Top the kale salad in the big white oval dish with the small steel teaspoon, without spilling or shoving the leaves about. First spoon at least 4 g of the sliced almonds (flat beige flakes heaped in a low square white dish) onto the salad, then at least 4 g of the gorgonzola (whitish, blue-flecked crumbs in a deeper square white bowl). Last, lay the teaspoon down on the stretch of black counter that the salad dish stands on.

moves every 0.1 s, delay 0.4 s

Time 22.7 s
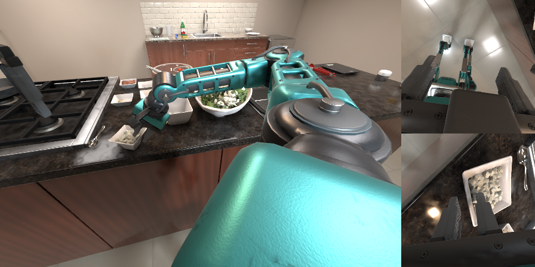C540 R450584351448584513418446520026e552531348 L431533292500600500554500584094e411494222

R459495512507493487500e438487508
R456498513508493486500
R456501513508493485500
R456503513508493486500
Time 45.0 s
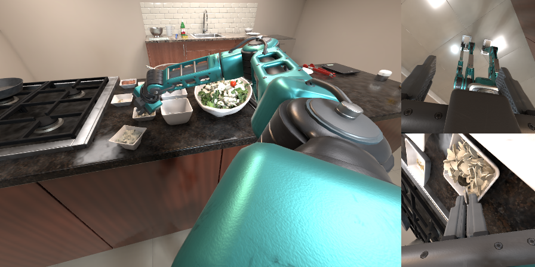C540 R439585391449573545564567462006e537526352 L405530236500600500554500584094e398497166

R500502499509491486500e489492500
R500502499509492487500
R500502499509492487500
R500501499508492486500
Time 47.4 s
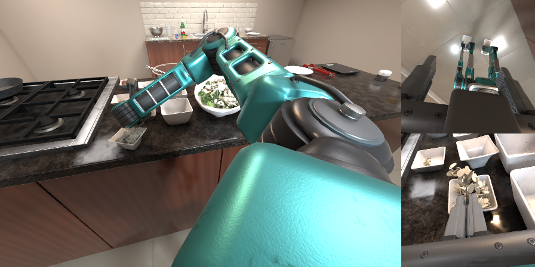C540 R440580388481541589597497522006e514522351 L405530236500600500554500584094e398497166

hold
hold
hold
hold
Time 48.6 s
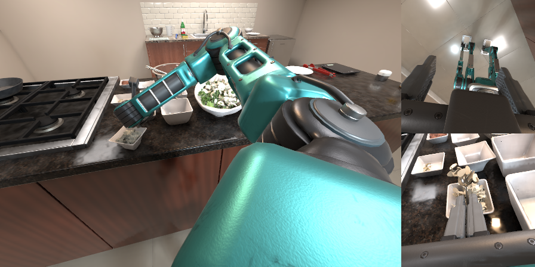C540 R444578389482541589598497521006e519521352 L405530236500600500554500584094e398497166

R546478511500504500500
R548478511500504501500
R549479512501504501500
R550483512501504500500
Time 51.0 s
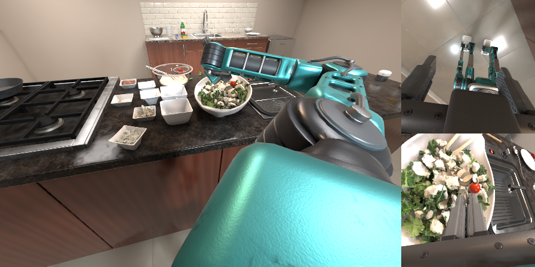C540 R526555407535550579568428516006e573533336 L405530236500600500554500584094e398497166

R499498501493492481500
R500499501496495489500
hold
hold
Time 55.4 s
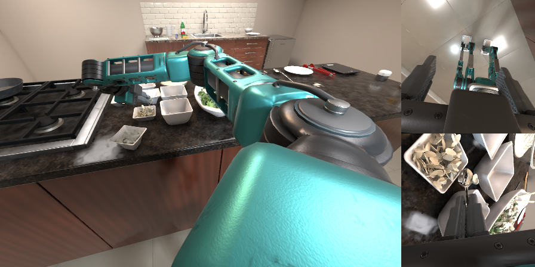C540 R448573393531568567509428569006e504529349 L405530236500600500554500584094e398497166

R502513502
R502512501500501501500
R500509500500502502500
R497507500500503504500
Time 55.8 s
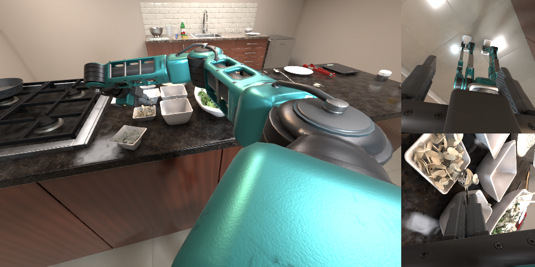C540 R449576393532568566509428569006e504530349 L405530236500600500554500584094e398497166

R496507499500503505500
R496508499500504505500
R496507498500505505500
R496506498500505506500
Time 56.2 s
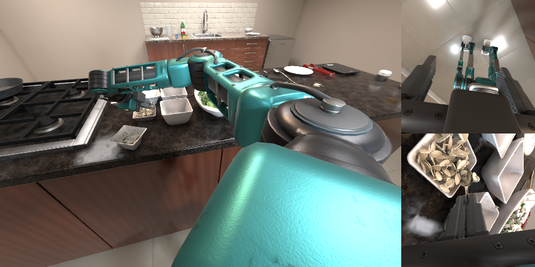C540 R448581393531569566514428568006e504532349 L405530236500600500554500584094e398497166

R496506498500504506500
R495505498501504506500
R494503498501503505500
R493502498501502504500
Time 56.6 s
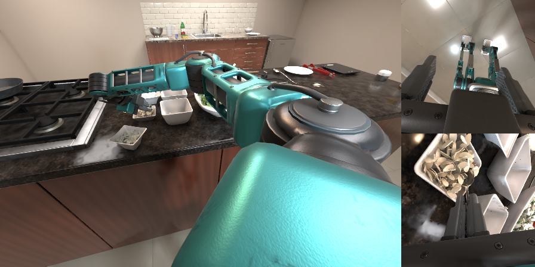C540 R447583393530570564524429566006e502534349 L405530236500600500554500584094e398497166

R493502498501502503500
R494502498501502503500
R494501497502503505500
R494502498501505508500
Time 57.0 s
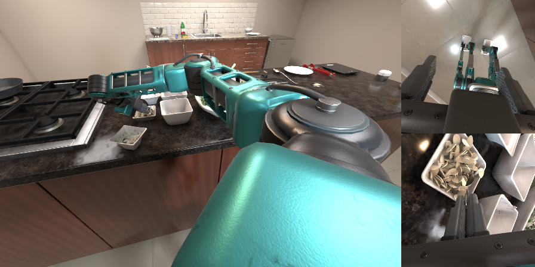C540 R444585392528571564533430564006e501535348 L405530236500600500554500584094e398497166

R496502498501508512500
R498502498501509514500
R500502499501509515500
R500502500500509516500
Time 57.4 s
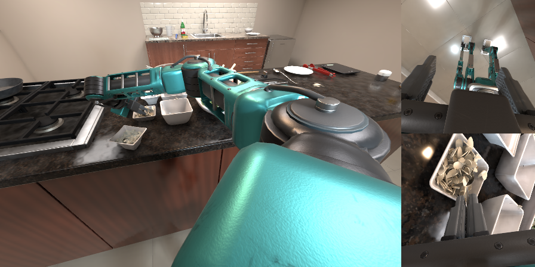C540 R442586391526572564542431560006e500536348 L405530236500600500554500584094e398497166

R500502499500509516500
R501502499501509516500
R500501499501509516500
R500501499500509516500
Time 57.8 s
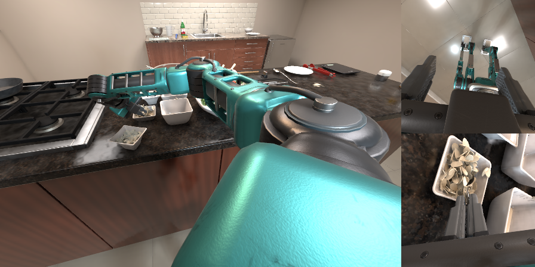C540 R441587391518576563564443551006e504537349 L405530236500600500554500584094e398497166

R500502500501508516500
R500502500501507516500
R501502499501507516500
R501501498503507517500
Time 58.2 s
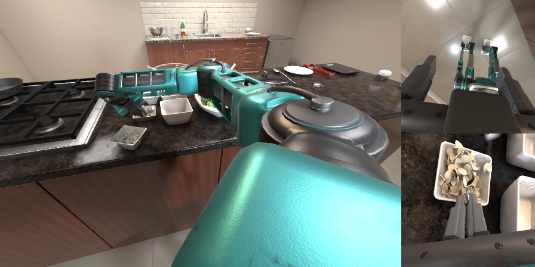C540 R441587390508578562583460540006e510539351 L405530236500600500554500584094e398497166

R500500498504506517500e516501502
R500499499505505516500
R501499499506505516500
R501499498508504514500
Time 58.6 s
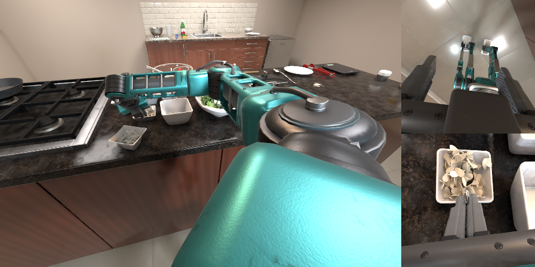C540 R442588389495576564594482529006e518541351 L405530236500600500554500584094e398497166

R500496498509502512500
R500494499509501509500
R500492499510501505500
R500491500511500502500
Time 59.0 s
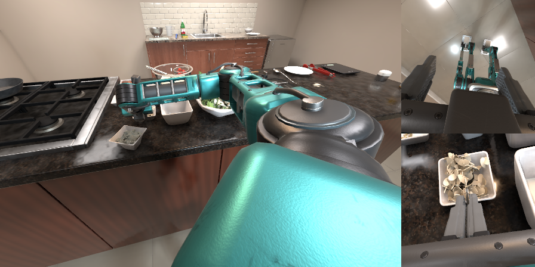C540 R442587389483567572598502522006e524542352 L405530236500600500554500584094e398497166

R500491500511500500500e496498500
R500491500510500500500e494487502
R499491500510500500500e489474503
R500493501507500499500e489475502
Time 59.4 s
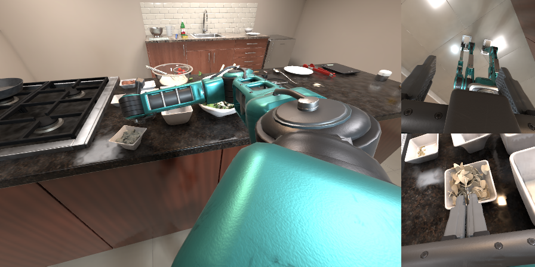C540 R442584388478553582597507522006e526543351 L405530236500600500554500584094e398497166

R500496501503500500500
hold
hold
hold
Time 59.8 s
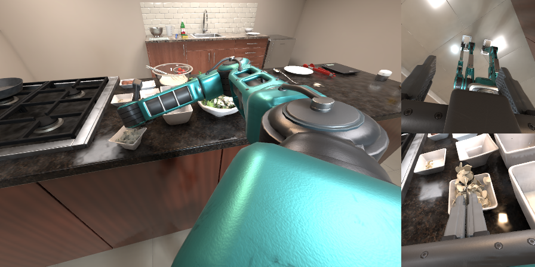C540 R441580388478541588597504523006e522534352 L405530236500600500554500584094e398497166

hold
hold
hold
hold
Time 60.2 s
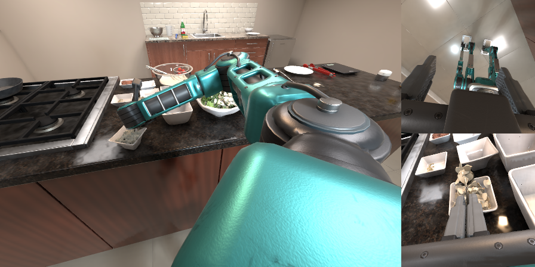C540 R441580388478541589597504523006e522534352 L405530236500600500554500584094e398497166

hold
hold
hold
hold
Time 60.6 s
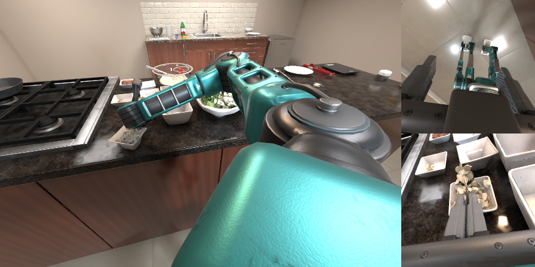C540 R442580388478541588597504523006e522534352 L405530236500600500554500584094e398497166

hold
R505496501501501500500
R511492503
R517488504500501500500
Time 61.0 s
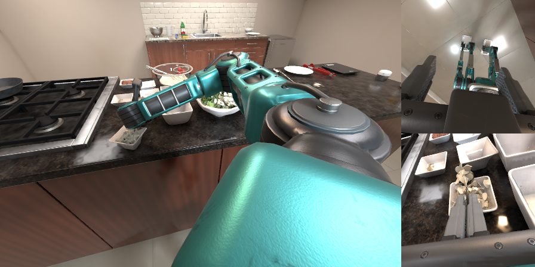C540 R442580388478541588597504523006e522534352 L405530236500600500554500584094e398497166

R523485505500502499500
R531482507500503499500
R537481509500503500500
R543481511501503500500
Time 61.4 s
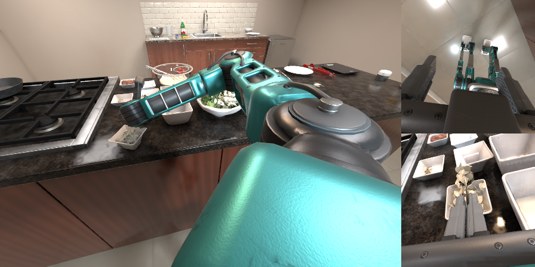C540 R446577389479540589598504521006e527533353 L405530236500600500554500584094e398497166

R547480511501504499500
R549481512500504499500
R549482512500504499500
R550485512501504500500
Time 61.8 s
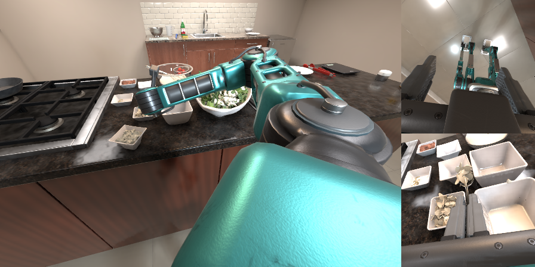C540 R462569393483540590598503517006e543531351 L405530236500600500554500584094e398497166

R550488512501505500500
R550492512501504499500
R549495512500504499500e537506472
R550498512500504499500
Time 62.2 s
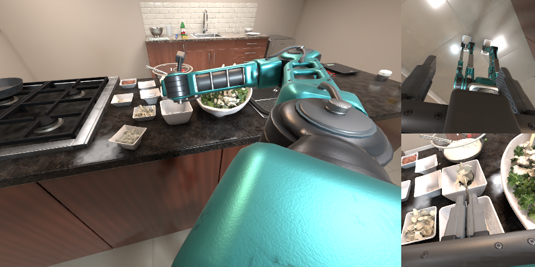C540 R484561397489540591599502511006e563531343 L405530236500600500554500584094e398497166

R549500512501504500500
R545501511501504499500
R540501510500504497500
R531500508497503490500
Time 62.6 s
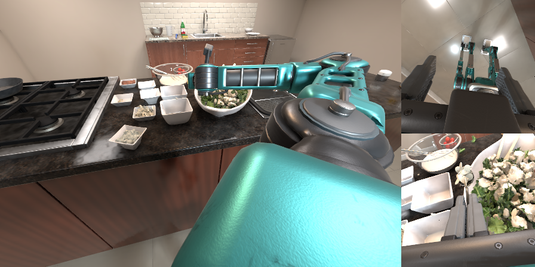C540 R506559402495540592600501505006e579533331 L405530236500600500554500584094e398497166

R522499506493503483500
R511499504491502477500
R502498501490500473500
R498498500490499471500
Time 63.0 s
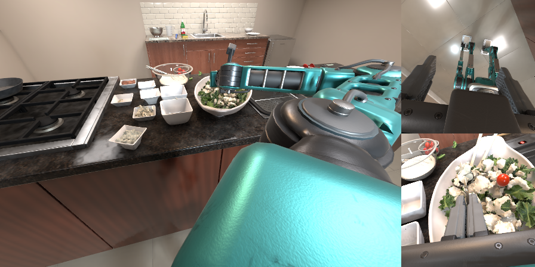C540 R524559406502541591600494500006e587532321 L405530236500600500554500584094e398497166

R498498500490498472500
R499497501491496472500
R499497501491495472500
R499497501491494472500
